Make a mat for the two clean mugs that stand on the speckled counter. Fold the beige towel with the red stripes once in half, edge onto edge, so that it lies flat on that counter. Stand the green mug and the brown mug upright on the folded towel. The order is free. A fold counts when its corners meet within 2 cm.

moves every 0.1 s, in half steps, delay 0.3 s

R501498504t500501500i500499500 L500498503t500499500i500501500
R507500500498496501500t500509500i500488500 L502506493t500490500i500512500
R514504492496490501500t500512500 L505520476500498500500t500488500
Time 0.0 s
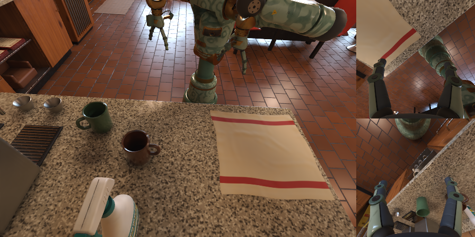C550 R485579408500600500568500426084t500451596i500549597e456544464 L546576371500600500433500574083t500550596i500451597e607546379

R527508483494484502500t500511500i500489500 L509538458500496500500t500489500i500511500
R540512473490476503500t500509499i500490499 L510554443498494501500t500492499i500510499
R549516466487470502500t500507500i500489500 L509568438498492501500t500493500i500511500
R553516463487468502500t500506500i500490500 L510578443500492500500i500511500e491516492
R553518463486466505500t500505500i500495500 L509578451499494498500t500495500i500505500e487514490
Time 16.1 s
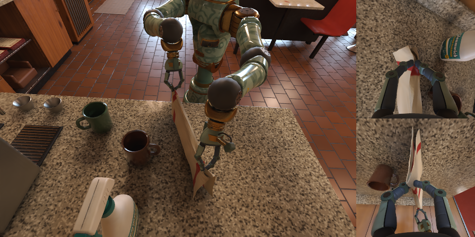C550 R500593360510591460597500524000t500491596i500501593e480569437 L517593291483582445406471485000t500504597i500494598e560569367

L502498506
hold
hold
hold
hold
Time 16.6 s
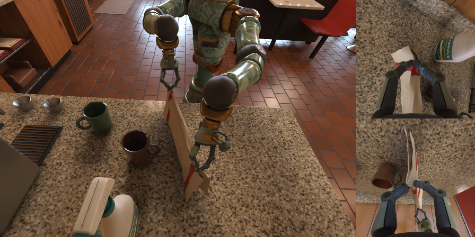C550 R498592360509591460597500524000t500491596i500501593e480568437 L515593291482581444406469485000t500504597i500494598e558568368

hold
L503498508
hold
hold
hold
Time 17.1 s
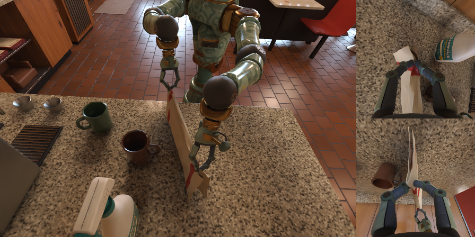C550 R498592360509591460597500524000t500491596i500501593e480568437 L515593291482581444406469485000t500504597i500494598e558569368

hold
hold
hold
hold
hold
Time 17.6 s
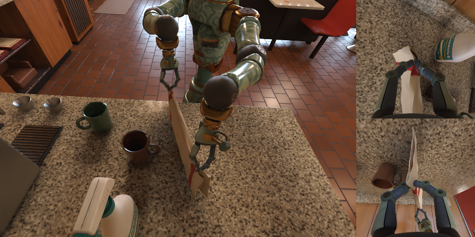C550 R498592360509591460597500524000t500491596i500501593e480568437 L516593291482581444406469485000t500504597i500494598e558569368

hold
hold
hold
hold
R510502507499500498500 L512500509501500502500
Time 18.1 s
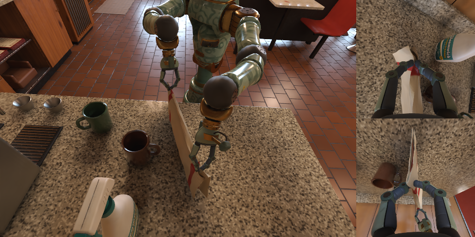C550 R498592360509591460597501524000t500491596i500501593e480568437 L516593291482581444406469485000t500504597i500494598e558569368

R524506509498500494500 L526506511504502502500
R540514513498500491500 L541512515507502502500
R550522517498498491500 L550518517507502502500
R559528519497498490500 L560528520510502503500
R563536521498498487500 L566536521512502503500
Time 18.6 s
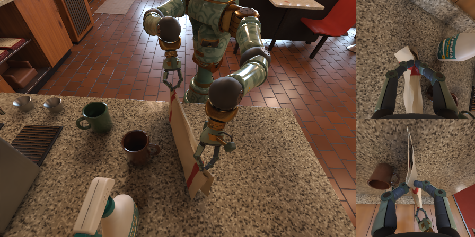C550 R503594361513591460597497524000t500491596i500501593e480571437 L521594292481582447406469485000t500504597i500494598e565571367

R564542522498498487500e506534501 L567540520514502505500
R563546521498498487500 L564542519512504506500
R562548519498498487500 L563546518511504504500e551508512
R562550519498496487500 L563548518512502503500
R559552519498496487500 L560550517514502505500
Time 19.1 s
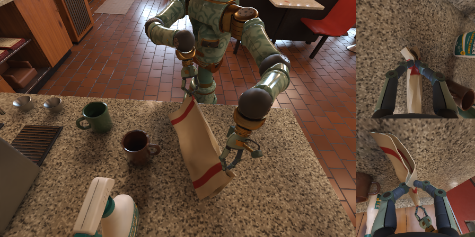C550 R520605365524588458596487526000t500491596i500501593e481580438 L538605297476587456407467484000t500504597i500494598e583576368

R556554518496498488500 L558550517512502506500
R555554517496498488500 L558550517511502504500
R552552516499498488500 L555550517511502504500i500526483
R545544517498498491500 L545544514510502503500
R535536514498498494500 L537534513506502501500
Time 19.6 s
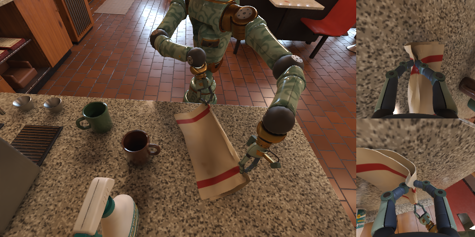C550 R537620369535583457593476529000t500491596i500501593e485592439 L554619301472590467408465482000t500504597i500494598e595578372

R524528509 L526526511
R518518507 L517516510
R509508506 L510506507
L504500505
hold
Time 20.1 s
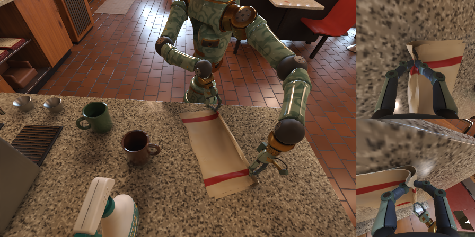C550 R546629372540581457591472530000t500491596i500501593e490599440 L564629303470591472409464481000t500504597i500494598e599579374

hold
hold
hold
L497498502
hold
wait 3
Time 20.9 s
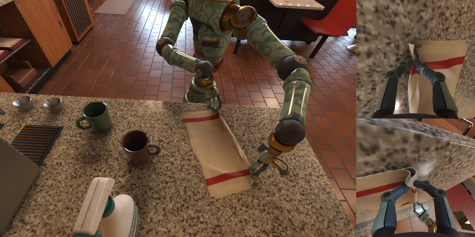C550 R546630372540581457591472530000t500491596i500501593e490599440 L564629303470591472408464482000t500504597i500494598e598580374

Rt500513493i500490495 Lt500485491i500522486
Rt500504497i500500501 Lt500496496i500509494
Rt500495500i500512504 Lt500509499i500495499
Rt500492500i500515504 Lt500512499i500490499
Rt500491501i500517503 Lt500513500i500487500
Rt500495500i500509501 Lt500507500i500491500
Rt500498500i500503500 Li500496500
hold
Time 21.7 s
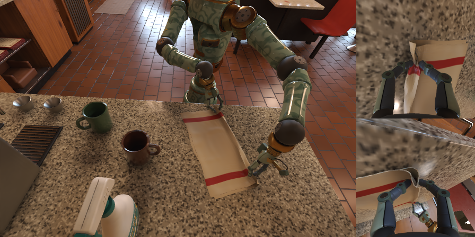C550 R546630372540581457591472530018t500485596i500513596e490599440 L564629303470591472408464481016t500515596i500487596e598580374

R512498506 L510496507
R530498510 L528496511
R542498513 L541496515
R545498514 L546496515
R537490513 L545488514
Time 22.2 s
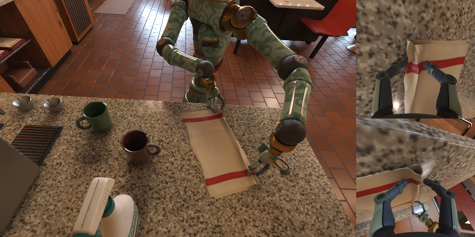C550 R549630372540581457591472530023t500483596i500516596e492599440 L566629304470591472408464481023t500517596i500483596e601579375

R526480511 L540478513
R498466504 L520460510
R468448494 L492442503
R447442489 L473434497
R439446488 L464434495
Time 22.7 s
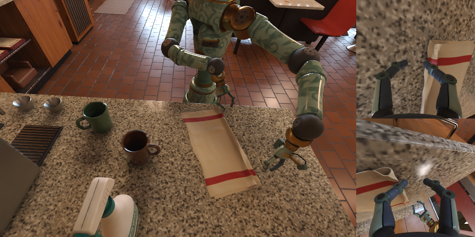C550 R557625374540581457591472530023t500483596i500516596e495598438 L577625306470591472409464482023t500517596i500483596e608573378

R440454490 L466442495
R448462491 L470454497
R461472494 L476466498
R473482497 L484476499
R486490501 L491486502
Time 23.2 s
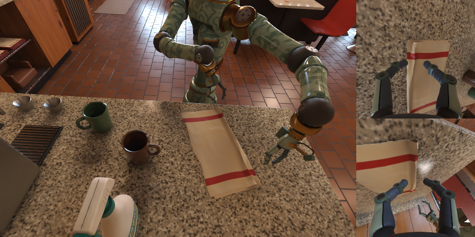C550 R542612371540581457591472530023t500483596i500516596e487591438 L568609304470591472408464481023t500517596i500483596e604573376

hold
hold
R501498502
hold
hold
Lt500510502i500490502
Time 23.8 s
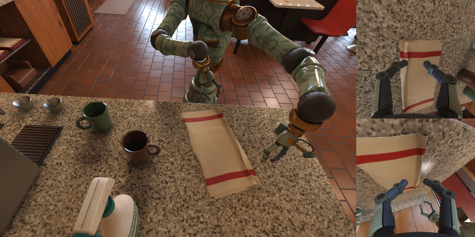C550 R538610370540581457591472530023t500483596i500516596e485590439 L566606303470591472408464481023t500517596i500483596e602573375

Lt500530500i500469500
Lt500545491i500452490
L501496504t500545482i500453482
Li500468481
Lt500515488
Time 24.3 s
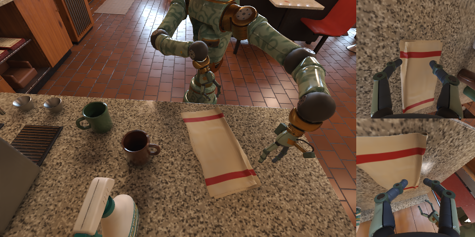C550 R538610370540581457591472530023t500483596i500516596e485590439 L566606303470591472408464481073t500543597i500459598e602573375

hold
hold
R491484514 L486494508497506500500t500497502i500503502
R481468529 L468490511496512498500t500496504
R468456544 L446486518492518496500t500495504
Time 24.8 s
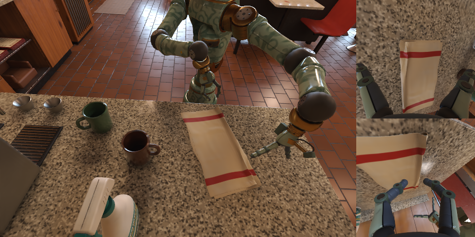C550 R538610370540581457591472530023t500483596i500516596e485590439 L566606303470591472408464481083t500573580i500429582e602573375

R456450558 L429484522488522497500t500496504
R448450571 L418482524486526495500
R446456575 L410480527485530494500t500497502e462508483
R444464576 L406480528485532494500t500499500i500493493e457504482
R444468576 L406482528485530494500
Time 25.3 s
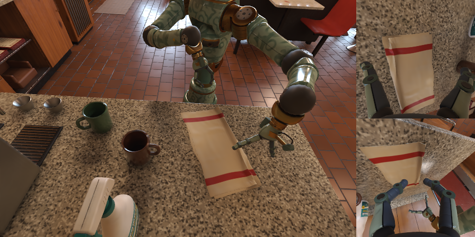C550 R528599382540581456591472530023t500483596i500516596e473587446 L550603307468590470406467501083t500567585i500434587e598574373

R450476567 L406486528484530495500t500499501i500499499
R459484555 L406488528484530495500t500489507i500514510
R471488541 L406490528485530494500t500498502i500502502
R481492529 L406490528485532494500
L407494526485530494500
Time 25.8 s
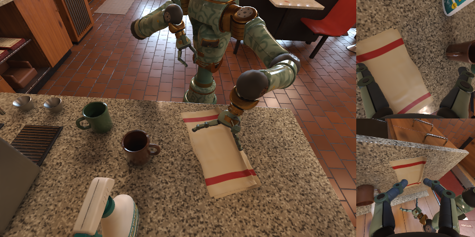C550 R514591400540581456591472530023t500483596i500516596e459587460 L524599314464587467409475533083t500563587i500433586e585576369

R499500506 L409498525485530494500
L408502524485530494500t500501499
R500498503 L410506522485530494500t500499500i500497496
L416510520485530496500t500488507i500511508
L425516516486530495500t500501500i500499499
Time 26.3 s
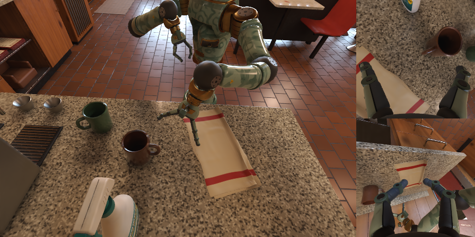C550 R511591404540581457591472530023t500483596i500516596e457587463 L498598320460585466422487561083t500563588i500433586e567578367

L440520513488524494500t500503498
L453522510490518497500
L468520507494510499500
L481514504497504500500
L492506503
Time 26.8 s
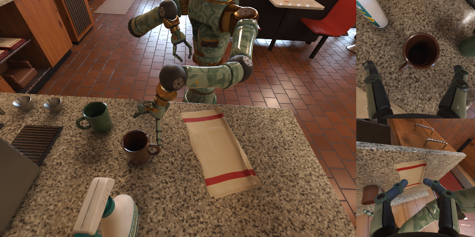C550 R511591404540581457591472530023t500483596i500516596e457587463 L478603323455583467439499579083t500563588i500434587e551579370

L500502503t500493504i500503502
Lt500480510i500520512
Lt500467511i500540515
Lt500506496i500494494
Li500488491
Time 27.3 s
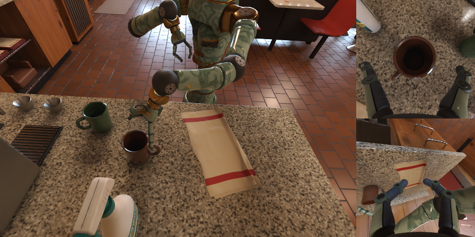C550 R511591404540581457591472530023t500483596i500516596e457587463 L475606323455583467441500580083t500557591i500438590e548579371

Lt500521491i500479489
L502496503t500509495i500491494
Li500497497
hold
hold
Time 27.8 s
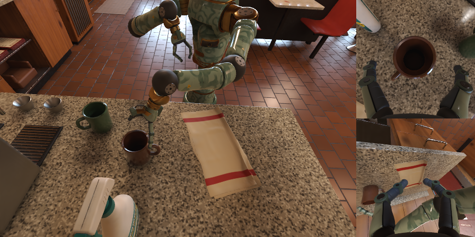C550 R511591404540581457591472530023t500483596i500516596e457587463 L475605323455583467441500580083t500562588i500438589e548579371

hold
L498512501t500490507i500512508
L496526498t500488508
L493532498t500488508i500512508
L492530496t500487504i500512504
L493524498t500489502i500512502
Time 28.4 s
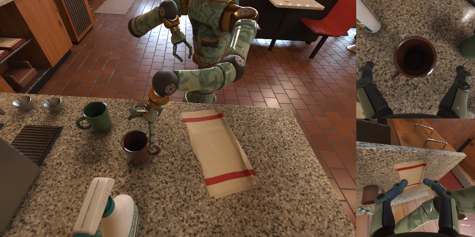C550 R511591404540581457591472530023t500483596i500516596e457587463 L475608323455583467441500580083t500560590i500441591e547580372

L497518500t500491500i500511501
L500508503t500496500i500512500
L501502504t500498502i500511503
Lt500486504i500533500
Lt500469502i500551490
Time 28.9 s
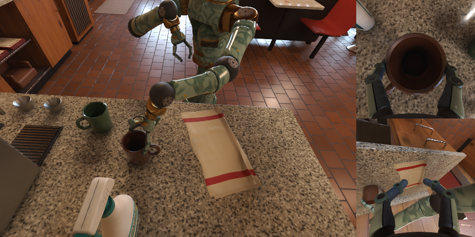C550 R511591404540581457591472530023t500483596i500516596e457587463 L473615321455583467441500580077t500544596i500457596e543582373

Lt500464500i500554485
Lt500461499i500554481
L504498502t500460497i500554479
L508486501t500461498e502488496
L517474500i500555479
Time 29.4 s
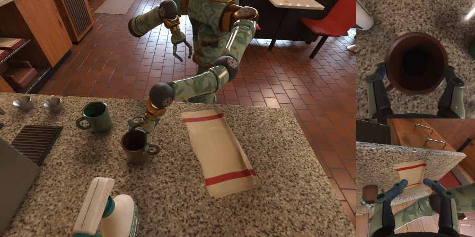C550 R511591404540581457591472530023t500483596i500516596e457587463 L473615321455583467441500580073t500544597i500460597e543582374

L536458501
L556452501
L579454499
L595460497
L604472495
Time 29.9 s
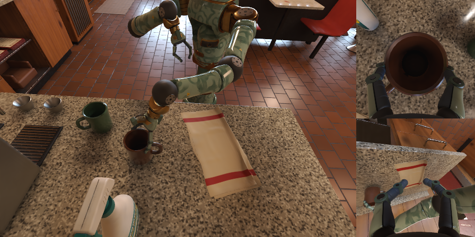C550 R511591404540581457591472530023t500483596i500516596e457587463 L478609320455583467441500580073t500543597i500459597e552580370

L605480494
L605488494
L605494494
L605502494
L605508494500498500500e580482520
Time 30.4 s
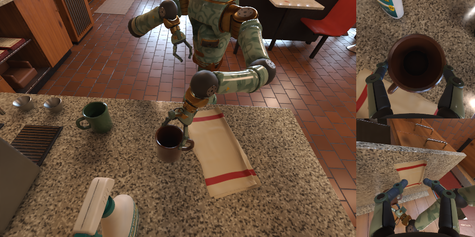C550 R511591404540581457591472530023t500483596i500516596e457587463 L505602318455583467441500580073t500543597i500460597e578579368

L598514494e572478524
L586520496
L570526498
L554528499
L537528500
